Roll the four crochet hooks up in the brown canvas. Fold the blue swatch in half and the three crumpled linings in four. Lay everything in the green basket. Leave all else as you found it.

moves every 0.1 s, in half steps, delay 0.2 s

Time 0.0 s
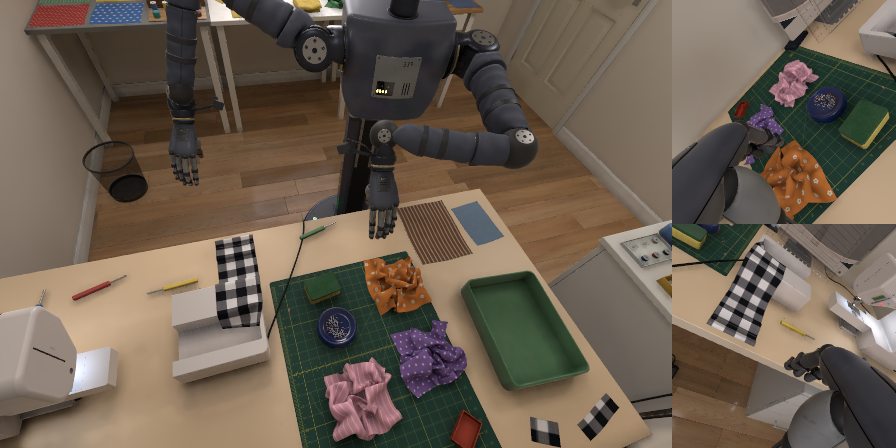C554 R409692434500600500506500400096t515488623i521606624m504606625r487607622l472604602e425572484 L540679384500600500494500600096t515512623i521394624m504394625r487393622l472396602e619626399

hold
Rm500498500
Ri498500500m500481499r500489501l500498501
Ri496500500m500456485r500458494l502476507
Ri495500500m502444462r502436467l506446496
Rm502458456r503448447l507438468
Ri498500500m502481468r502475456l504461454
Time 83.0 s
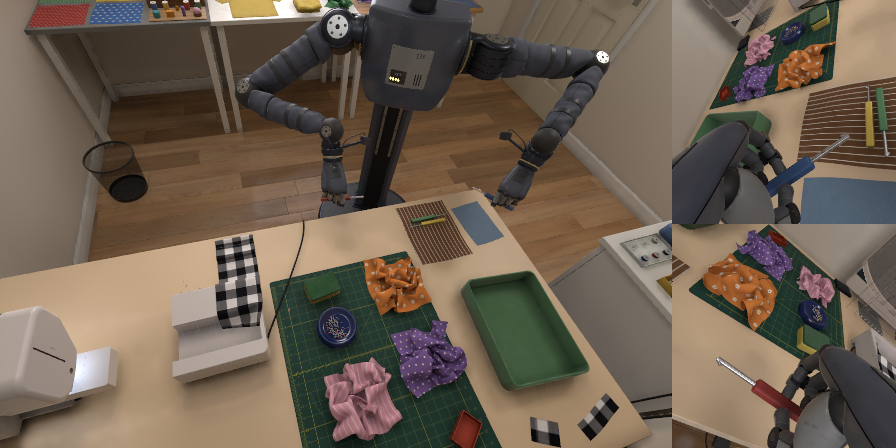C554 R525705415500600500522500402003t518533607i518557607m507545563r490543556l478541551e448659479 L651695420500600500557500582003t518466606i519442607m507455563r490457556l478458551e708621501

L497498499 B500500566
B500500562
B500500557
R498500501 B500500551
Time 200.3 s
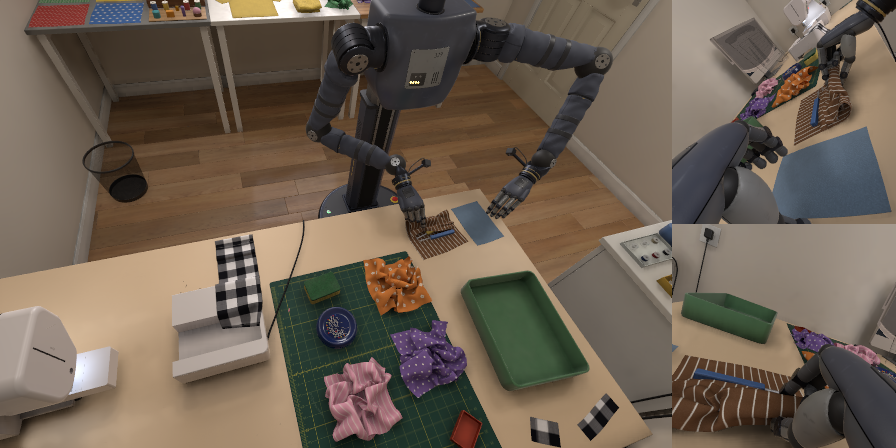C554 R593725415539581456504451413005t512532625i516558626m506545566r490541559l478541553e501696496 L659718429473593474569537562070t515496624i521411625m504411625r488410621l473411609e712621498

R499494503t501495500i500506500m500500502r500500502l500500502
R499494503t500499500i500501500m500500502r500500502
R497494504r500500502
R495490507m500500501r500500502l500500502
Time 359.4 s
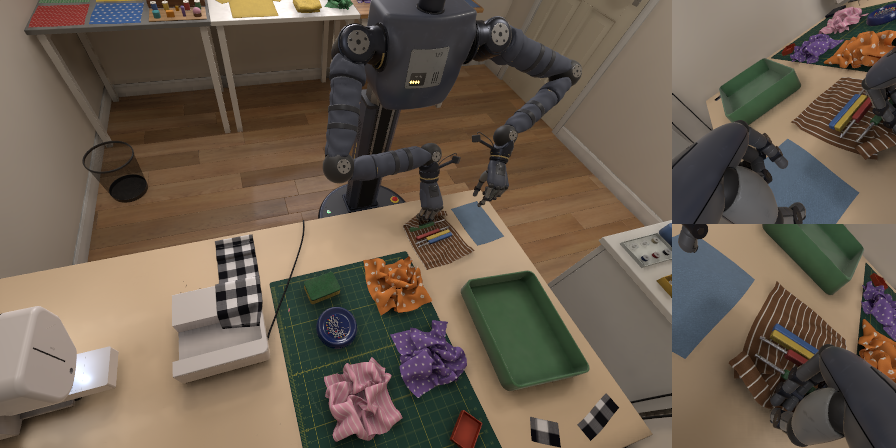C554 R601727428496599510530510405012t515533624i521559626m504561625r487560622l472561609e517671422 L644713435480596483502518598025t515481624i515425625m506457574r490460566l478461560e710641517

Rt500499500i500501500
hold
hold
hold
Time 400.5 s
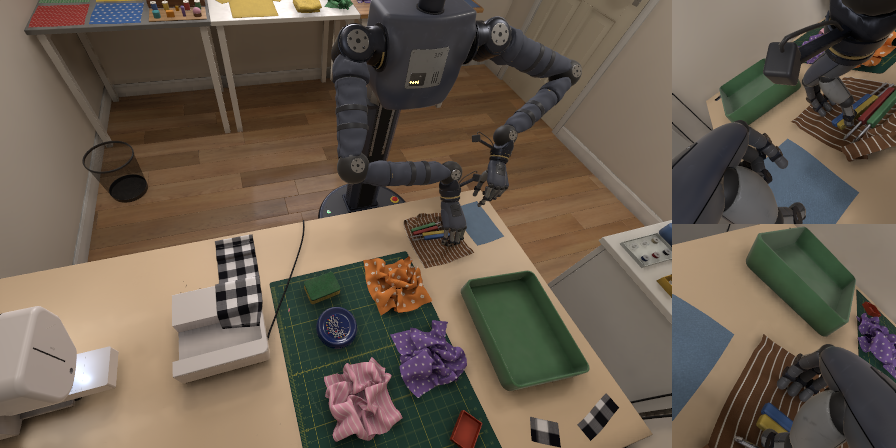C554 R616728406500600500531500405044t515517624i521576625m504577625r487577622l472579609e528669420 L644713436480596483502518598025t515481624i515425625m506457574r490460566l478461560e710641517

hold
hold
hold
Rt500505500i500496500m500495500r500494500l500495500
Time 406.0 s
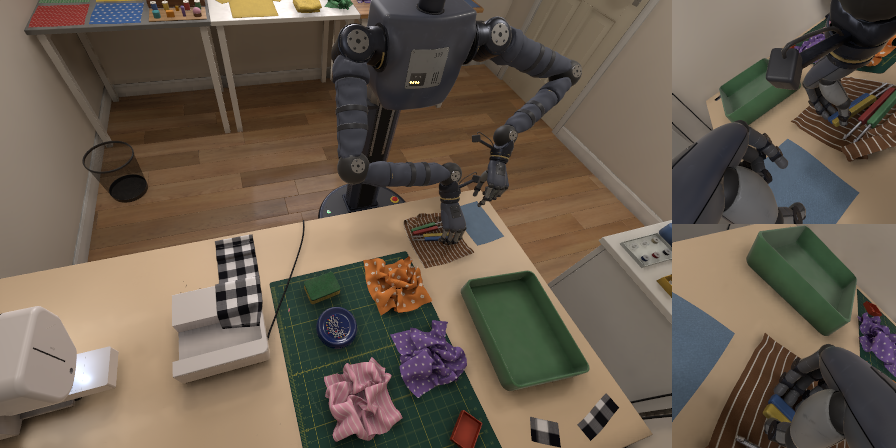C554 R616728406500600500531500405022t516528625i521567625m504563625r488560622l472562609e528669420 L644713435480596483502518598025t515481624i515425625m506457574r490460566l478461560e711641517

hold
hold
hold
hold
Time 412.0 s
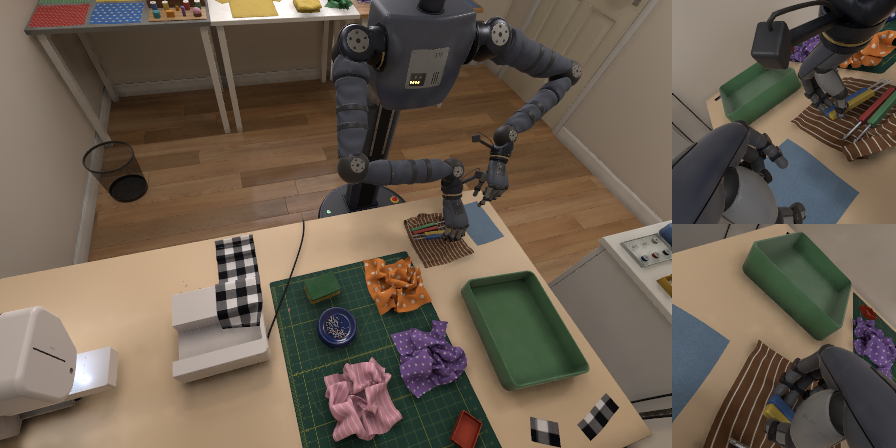C554 R616723406500600500531500405022t516527624i521566625m504563625r488559621l472562609e528668419 L644713435480596483502518598025t515481624i515425625m506457574r490460566l478461560e710641517

R499498512498492505500e503492494
R500498513498492505500e503490494
R498498514499492503500
R498500514499492503500
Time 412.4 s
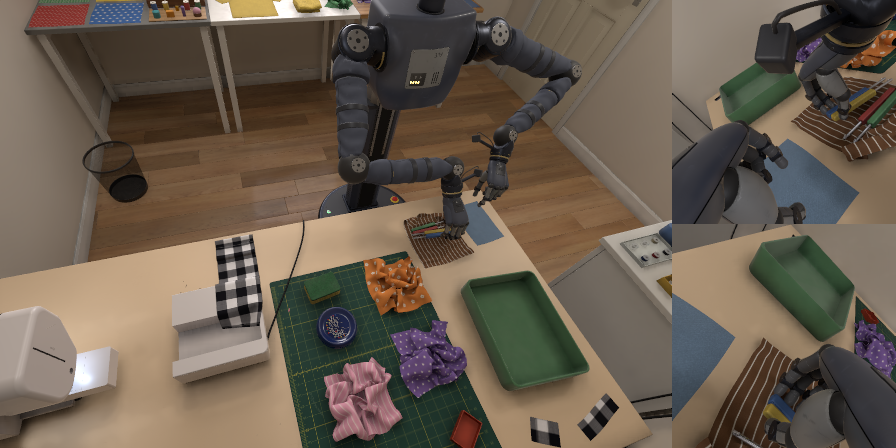C554 R616723408497600499535500406022t516527625i521566625m504563625r488559621l472562609e529667418 L644713435480596483502518598025t515481624i515425625m506457574r490460566l478461560e711641517

R498500513499494503500
R498498514500494500500
R498500514500494500500
R496500513500494500500
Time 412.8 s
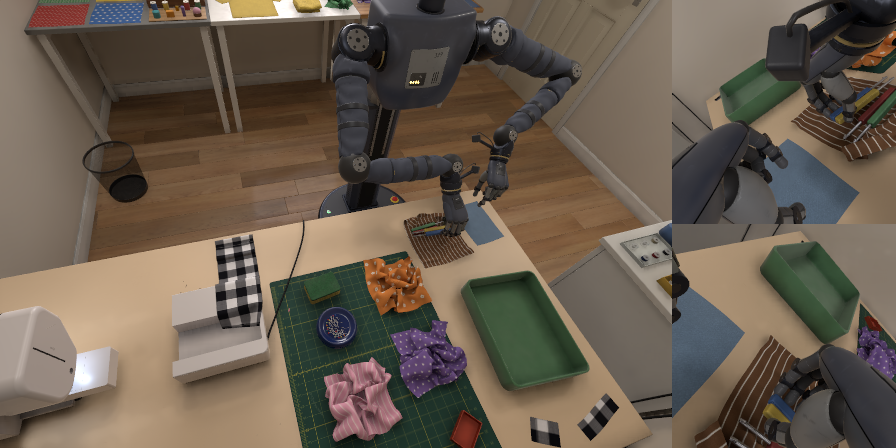C554 R616723411495600498540500408022t516527625i521566625m504563625r488559621l472562609e528667418 L644713435480596483502518598025t515481624i515425625m506457574r490460566l478461560e710641517

R496500513500496500500
R498500513500496500500
R498500514500494500500
R498500514500494500500
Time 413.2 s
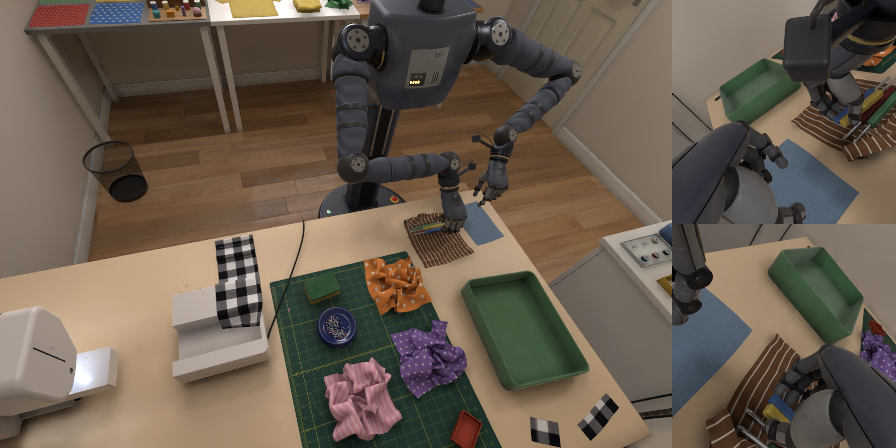C554 R615723414496600498544500410022t516527625i521566625m504563625r488559621l472562609e527667419 L644713435480596483502518598025t515481624i515425625m506457574r490460566l478461560e710641517

R497500515500494500500
R498500514501494502500
R498502513501492502500
R498504510500492500500
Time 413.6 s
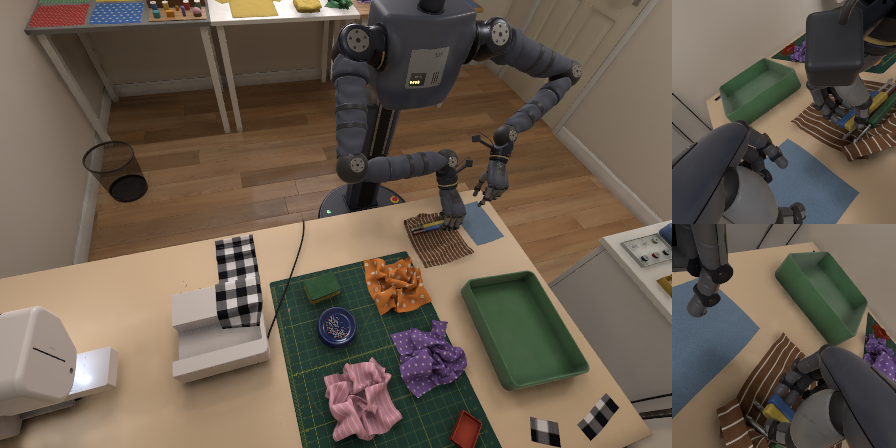C554 R615723417496600497548500412022t516527625i521566625m504563625r488559621l472562609e526667419 L644713435480596483502518598025t515481624i515425625m506457574r490460566l478461560e710641517

R497506504
R499508503
R500508500
hold
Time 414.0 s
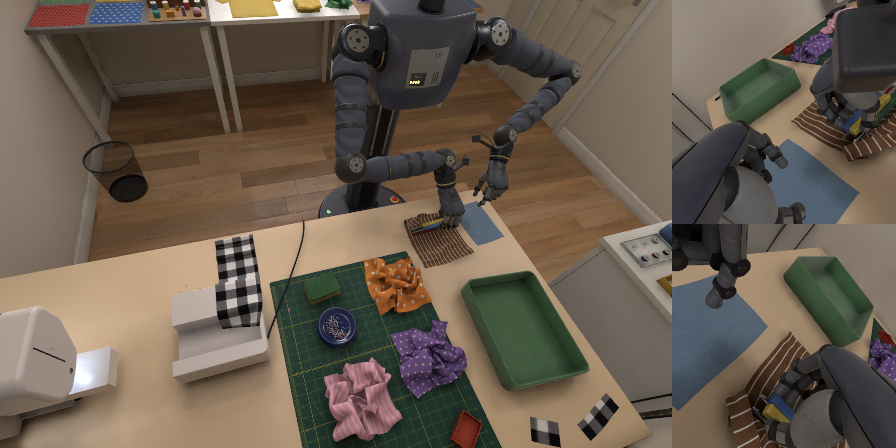C554 R614724418495600497551500414022t516527625i521566625m504563625r488559621l472562609e526668419 L644713435480596483502518598025t515481624i515425625m506457574r490460566l478461560e710641517

hold
R500500500
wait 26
R500502500
hold
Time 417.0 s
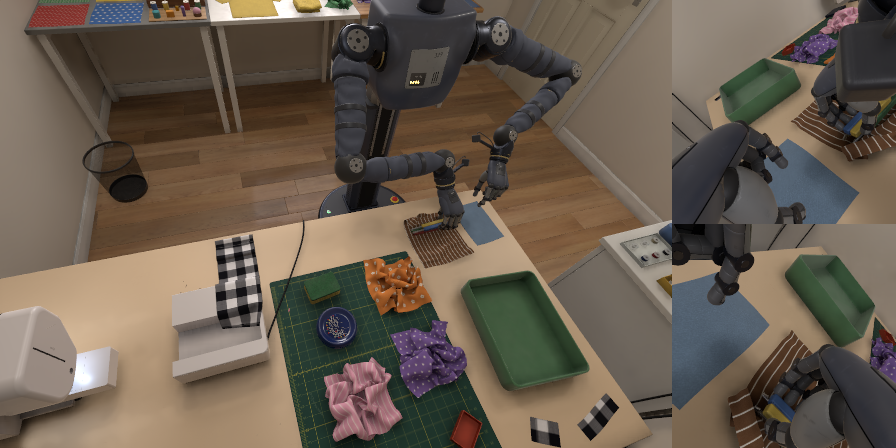C554 R614725418495600497551500414022t516527625i521566625m504563625r488559621l472562609e526668419 L644713435480596483502518598025t515481624i515425625m506457574r490460566l478461560e710641517

R500504500
hold
hold
hold
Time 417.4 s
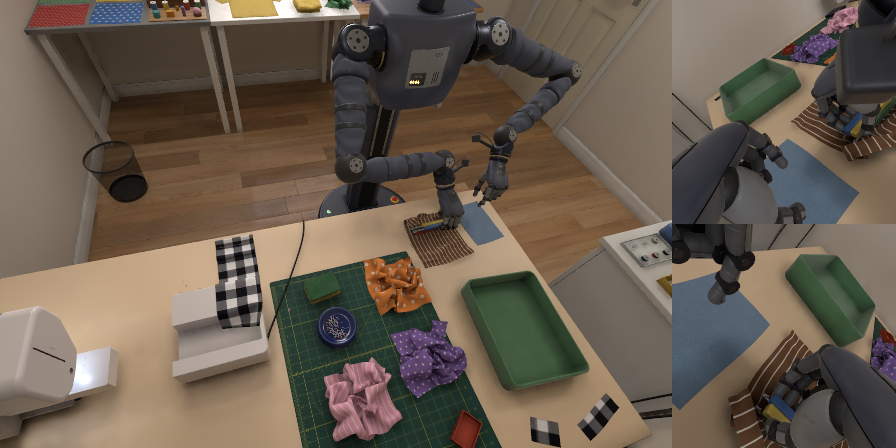C554 R615725418495600497551500414022t516527625i521566625m504563625r488560621l472562609e526668420 L644713436480596483502518598025t515481624i515425625m506457574r490460566l478461560e710641517

hold
Rt500504500i500498500m500499500
Rt499500500i500499500m500499500
Rt500499500i500502500m500502500r500502500l500502500
Rt500497500i500503500m500503500r500503500l500503500
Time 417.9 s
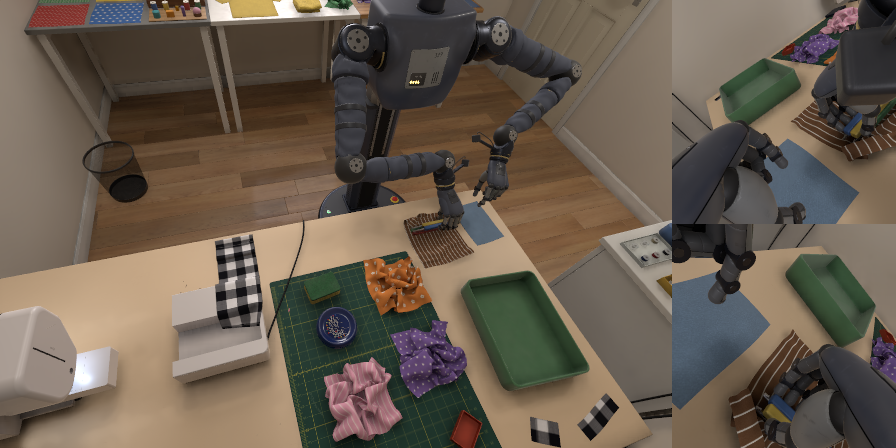C554 R615725418495600497551500414023t516527625i521567626m504563625r488560621l472562609e526668420 L644713436480596483502518598025t515481624i515425625m506457574r490460566l478461560e710641517

Rt500496500i500504500m500505500r500505500l500505500
Rt500494500i500506500m500508500r500511500l500510500
Ri500503500r500511500l500511500
Rt500498500
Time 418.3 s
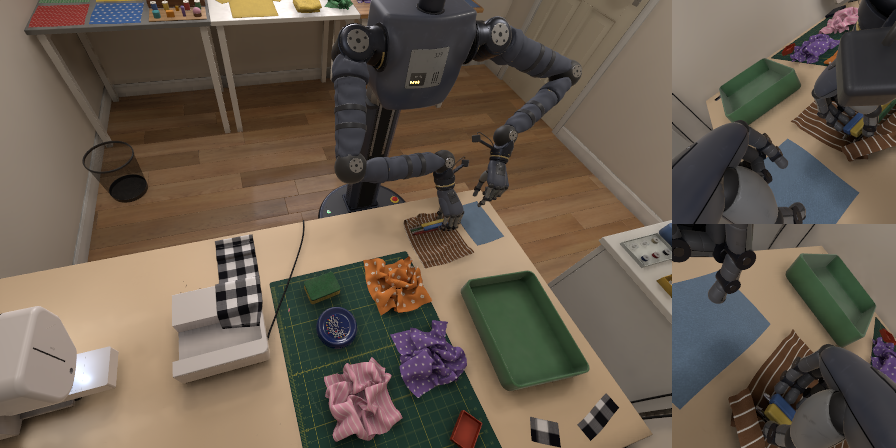C554 R614725418495600497551500414030t515523625i521570626m504567625r488564621l472566609e526668420 L644713435480596483502518598025t515481624i515425625m506457574r490460566l478461560e710641517

hold
Rl501501500
hold
hold
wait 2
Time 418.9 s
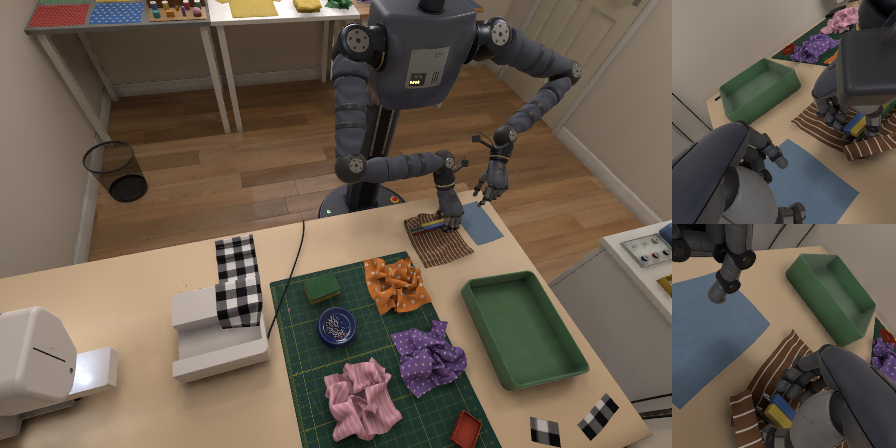C554 R614725418495600497551500414037t515520625i521573626m504573625r488573621l473576609e526668420 L644713435480596483502518598025t515481624i515425625m506457574r490460566l478461560e710641517

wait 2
R500498500
R500494500
R500488500
R500484500e500488491
R498480501
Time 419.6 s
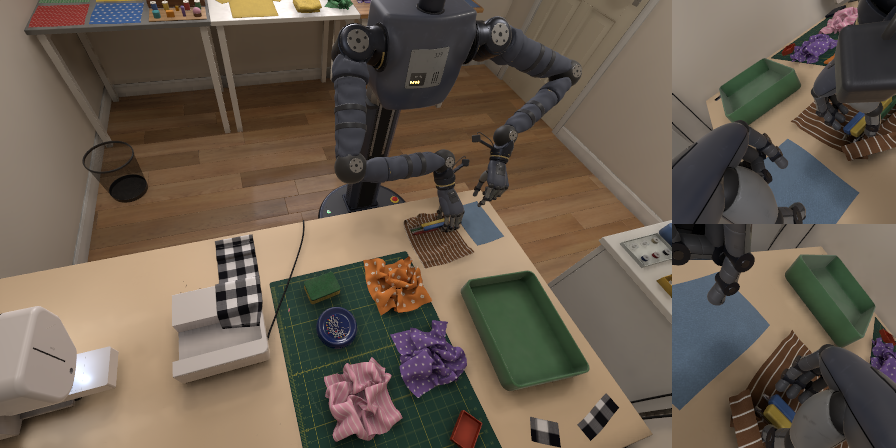C554 R615724418495600497551500414037t515520625i521573626m504573625r488573621l473576609e526668419 L644713435480596483502518598025t515481624i515425625m506457574r490460566l478461560e710641517

R498478501
R496478500504504500500
R492478502507508501500
R487482505509508500500
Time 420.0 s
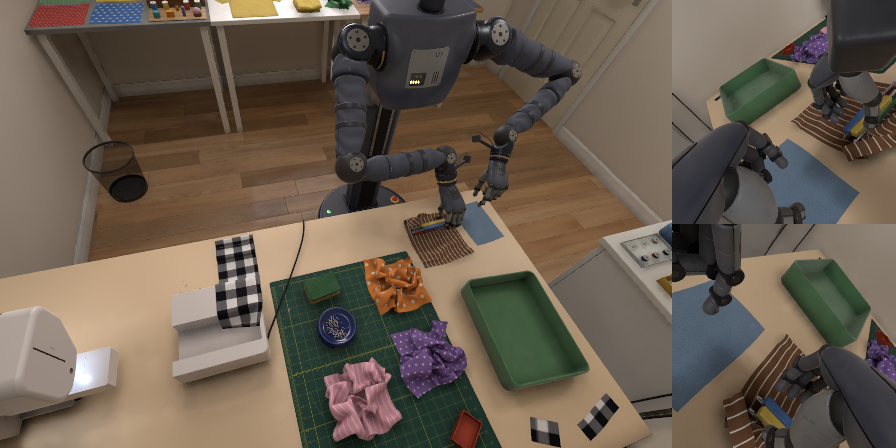C554 R614720418495600499550501414037t515520625i521573626m504573625r488573621l473576609e526666418 L644713435480596483502518598025t515481624i515425625m506457574r490460566l478461560e710641517

R482486505506508499500
R480490506506508499500
R480490506506506499500
R480494506504506500500
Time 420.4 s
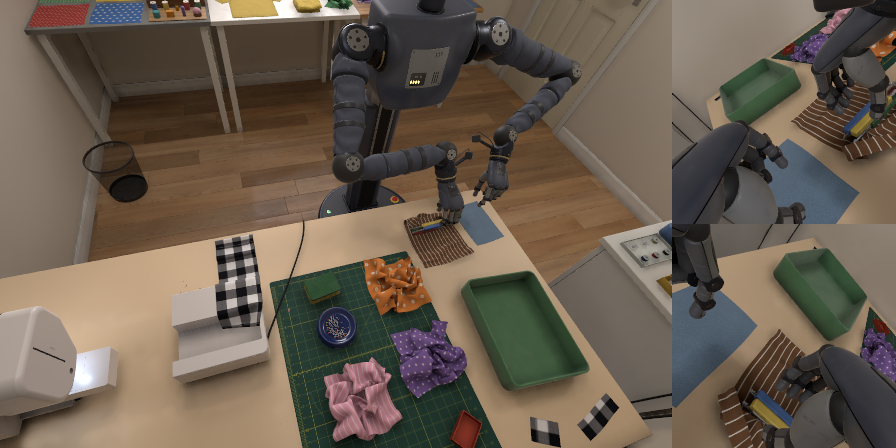C554 R611716420496600504545505411037t515520625i521573626m504573625r488573621l473576609e523666418 L644713435480596483502518598025t515481624i515425625m506457574r490460566l478461560e710641517

R483498507504504500500
R489498506503502501500
R492498502503502501500
R496500500
